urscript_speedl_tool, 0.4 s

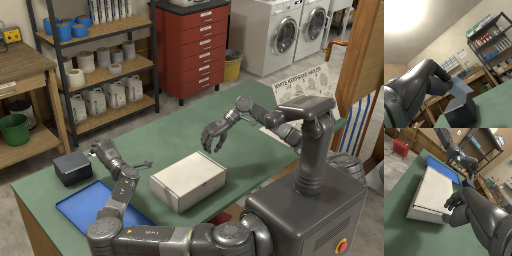R 97 884 1200, -18 98 -10, -87 -21 -45, 16, tips 15 31 124, 21 63 125, 4 63 125, -13 63 122, -27 65 109. L -326 830 1124, -53 50 68, 31 86 -39, 0, tips 15 -41 124, 22 -51 126, 4 -54 125, -13 -49 121, -27 -49 110. Base. Camera 1869, 1 54 84, 100 -1 0

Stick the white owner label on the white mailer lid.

speedl(in_tool([0.000, 0.000, 0.000, 0.00, 0.00, 0.00]), a=5) # right
rq_move(211) # right
set_thumb([0.000, 0.000, 0.000]) # right
set_index([0.000, 0.000, 0.000]) # right
set_middle([0.000, 0.000, 0.000]) # right
set_ring([0.000, 0.000, 0.000]) # right
set_little([0.000, 0.000, 0.000]) # right
speedl(in_tool([0.190, 0.073, -0.150, 0.02, -0.02, -0.02]), a=5) # left
rq_move(255) # left
set_thumb([0.000, 0.000, 0.000]) # left
set_index([-0.001, -0.002, 0.001]) # left
set_middle([0.002, 0.005, 0.001]) # left
set_ring([0.003, 0.003, 0.000]) # left
set_little([0.000, 0.000, 0.000]) # left
set_base([0.000, 0.000, 0.000])
